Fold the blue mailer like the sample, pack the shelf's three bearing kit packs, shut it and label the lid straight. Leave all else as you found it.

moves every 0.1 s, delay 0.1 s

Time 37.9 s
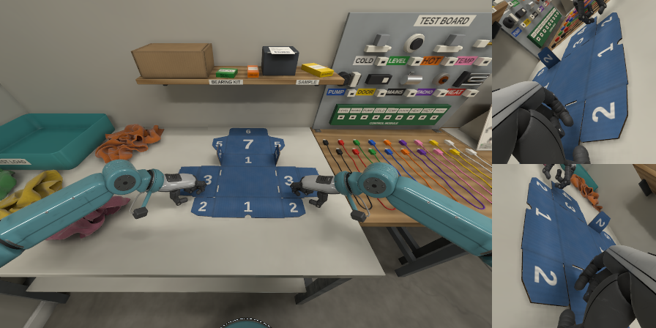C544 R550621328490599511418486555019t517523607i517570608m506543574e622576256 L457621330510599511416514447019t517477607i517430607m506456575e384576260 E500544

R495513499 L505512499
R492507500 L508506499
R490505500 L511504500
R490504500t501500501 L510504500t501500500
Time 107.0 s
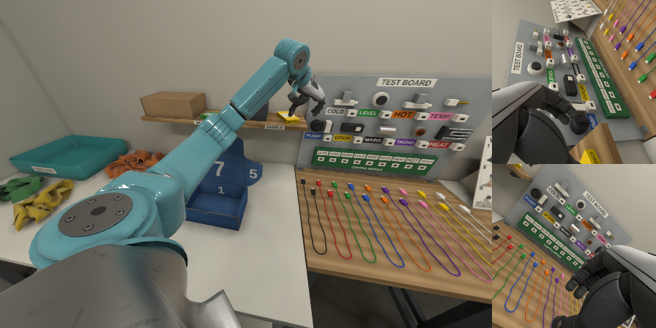C534 R609565266512594532534465588036t515522624i521572625m505572626e606572172 L553546401493585552401502483076t515498624i522408626m504408625e481546348 E554534

L492501544
L494501539
L496501527
hold
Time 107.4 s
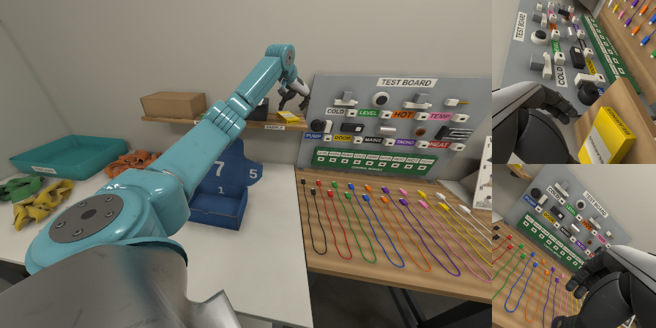C534 R609565266512594532534465588036t515522624i521572625m505572626e606572172 L548547422491585551402502479076t515498624i522408626m504408625e488537346 E554534

L501499502
hold
hold
hold
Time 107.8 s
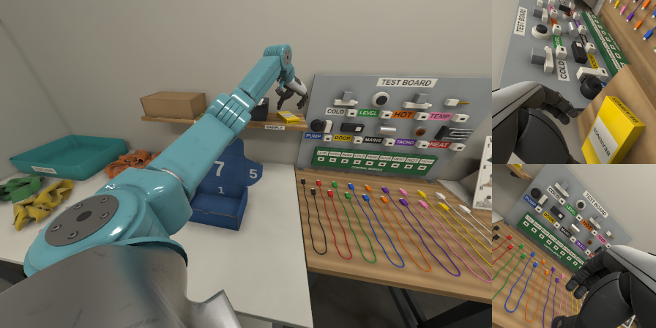C534 R609565266512594532534465588036t515522624i521572625m505572626e606572172 L548547425491585552402502480076t515498624i522408626m504408625e490534345 E554534

hold
hold
L500499499
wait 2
L501511500
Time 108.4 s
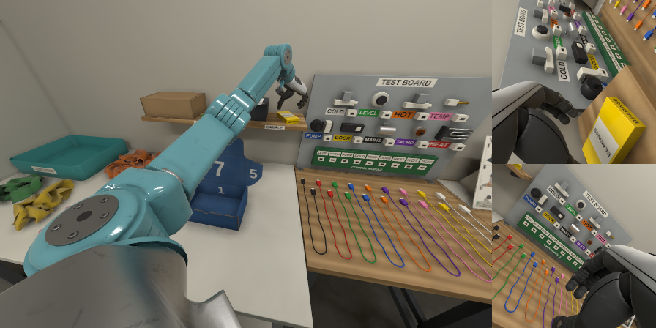C534 R609565266512594532534465588036t515522624i521572625m505572626e606572172 L548547424491585552402502480076t515498624i522408626m504408625e490535345 E554534

L502522500
L501527501
L500525501t500496500i500502500m500503500
L500515499t500490500i500508500m500508500
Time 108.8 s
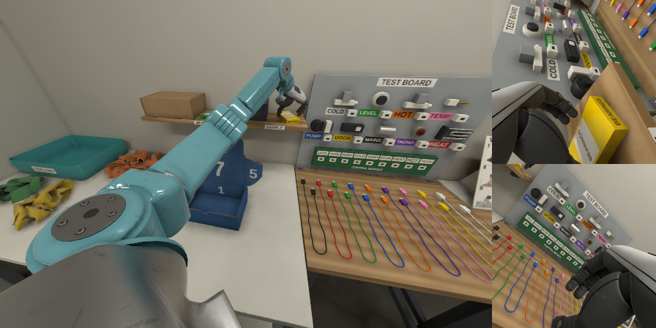C534 R609565266512594532534465588036t515522624i521572625m505572626e606572172 L548555425491585552402502480076t515498624i522408626m504408625e488541347 E554534

L500505500t500487500i500511500m500512500
L500501500t500495500i500511500m500510500
L500501500t500501500i500504500m500505500
Lt501500500i500499500m500501500
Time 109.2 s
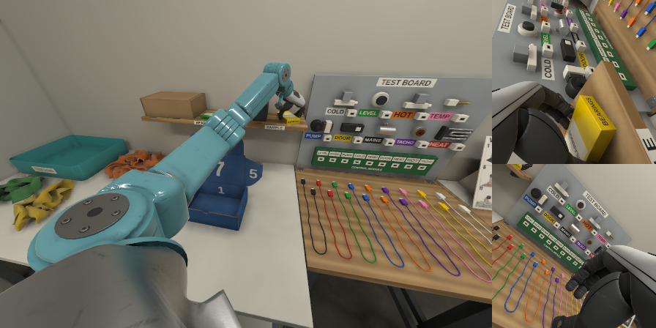C534 R609565266512594532534465588036t515522624i521572625m505572626e606572173 L548558425491585552402503480056t515490624i521418626m504419626e487544347 E554534

Lt501493500i500501500
Lt501489499i500506499m500503499
Lt501487499i500509499m500505499
Lt500489499m500506499
L500498498t500487499i500510499m500508499
L502482488
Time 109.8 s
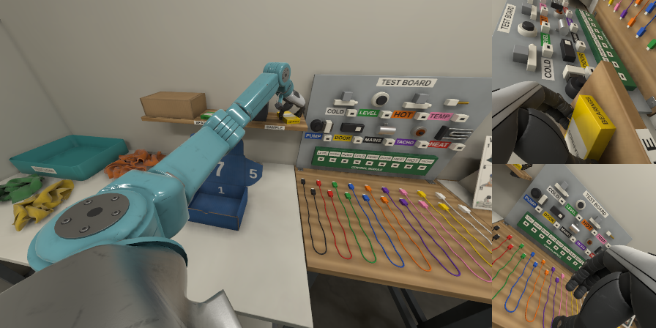C534 R609565266512594532534465588036t515522624i521572625m505572626e606572172 L548558425491585552402502480054t515487624i521419625m504419625e486544347 E554534

L506467475m500507499
L509468457500501500500i500507500m500506499e489498503
L509482443
L500493439500502501500t500487499m500505499
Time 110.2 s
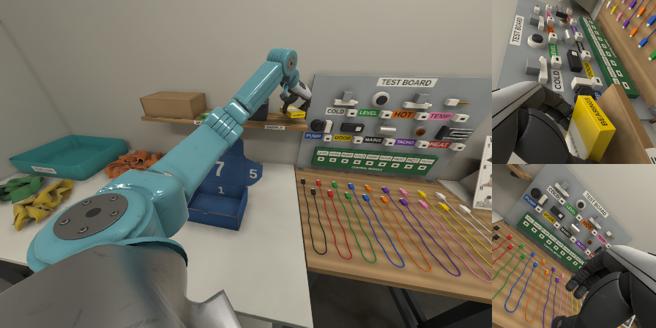C534 R609565266512594532534465588036t515522624i521572625m505572626e606572173 L551548414491585552402502480053t515488624i521420625m504420626e484543348 E554534

L488495441500504500500t500488499
L469497449499505500500i500506499
L453499459499506500500t499489499
L444500467499507500500
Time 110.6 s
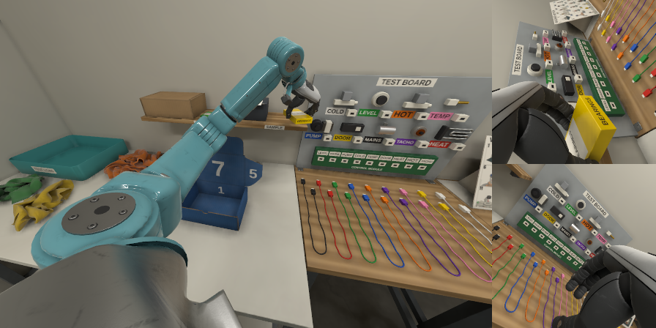C534 R609565266512594532534465588036t515522624i521572625m505572626e606572172 L546546390494584553401502485054t516488624i521420626m504420626e471549350 E554534

L442501471499507500500
L442501472499507500500e426489485
L443501473499506500500e418474473
L446500474499506501500e416459459
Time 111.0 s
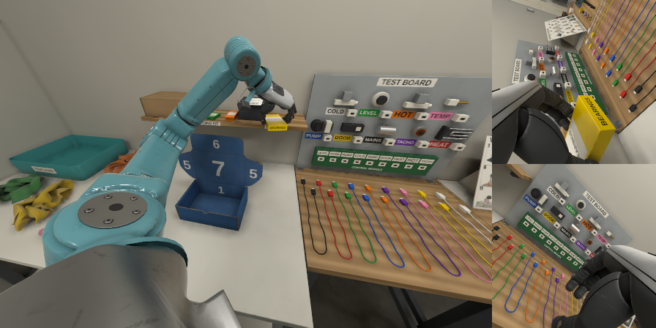C534 R609565266512594532534465588036t515522624i521572625m505572626e606572172 L522547377499584554400502495054t516488624i521420625m504420626e443549347 E554534

L449499475499506501500e424455448
L448500475499506500500e435463439
L444502474499506499500e443479433
L444511477500507499500e453497434
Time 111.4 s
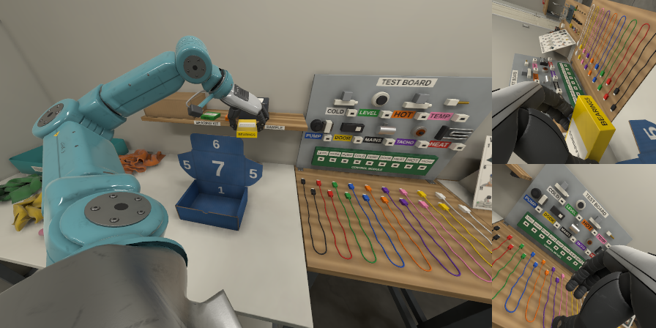C534 R609565266512594532534465588036t515522624i521572625m505572626e606572172 L500547366503585553400501504054t515488624i521420625m504420626e411533326 E554534

L449525483500507500500
L460541491499506500500
L473553500499505500500
L482559506500504500500
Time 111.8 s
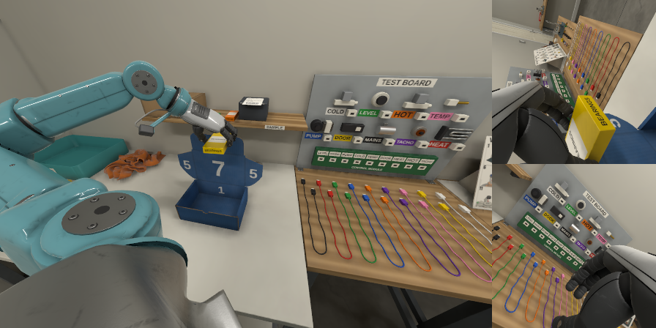C534 R609565266512594532534465588036t515522624i521572625m505572626e606572172 L479558358509585553401502514054t515488624i521420625m504420626e395535301 E554534

L486561508500504500500
L488561507500503500500
L489562507500503501500
L490562506500503501500
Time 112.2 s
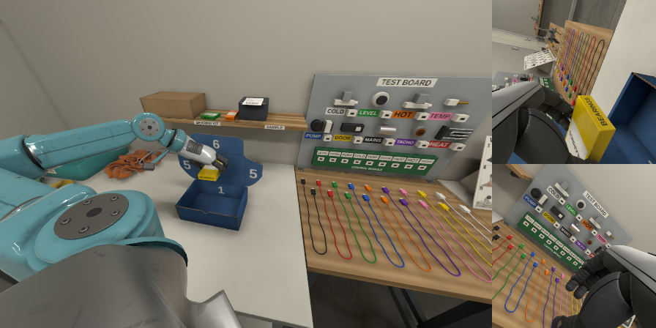C534 R609565266512594532534465588036t515522624i521572625m505572626e606572172 L473587362513585552402503520054t515488624i521420625m504420626e392544295 E554534

L493562505
L497561504
L499558503
L500548502
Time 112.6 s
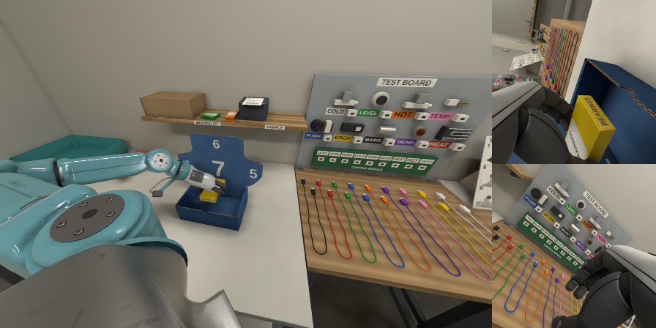C534 R609565266512594532534465588036t515522624i521572625m505572626e606572172 L470611364514585552402502522054t515488624i521420625m504420626e393548298 E554534

L500535501
L500525500
L500519500
L500513500
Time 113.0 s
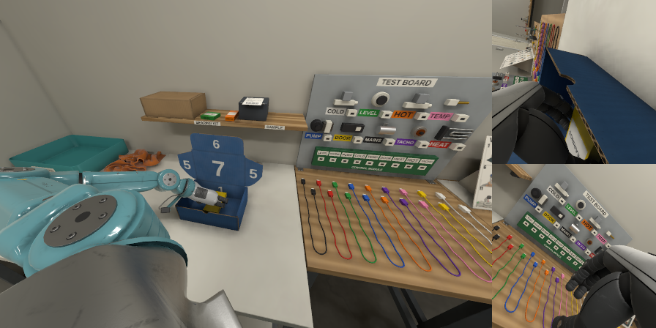C534 R609565266512594532534465588036t515522624i521572625m505572626e606572172 L470628365513585552402502522054t515488624i521420625m504420626e396554303 E554534

hold
hold
hold
hold
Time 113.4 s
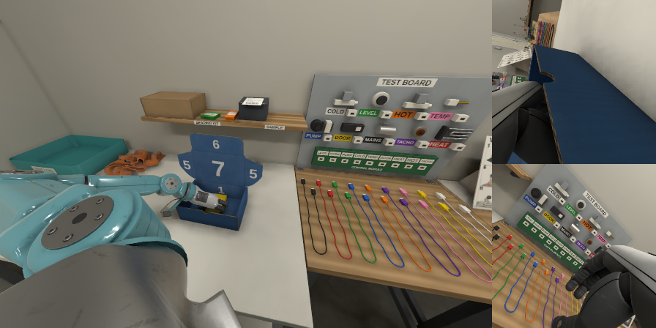C534 R609565266512594532534465588036t515522624i521572625m505572626e606572172 L470632365513585552402502522054t515488624i521420625m504420626e396556304 E554534

L500500500t499494500i500503500m500503500
Lt499500500i500501500m500501500
Lt500501500i500499500m500499500
Lt500501500i500498500m500498500
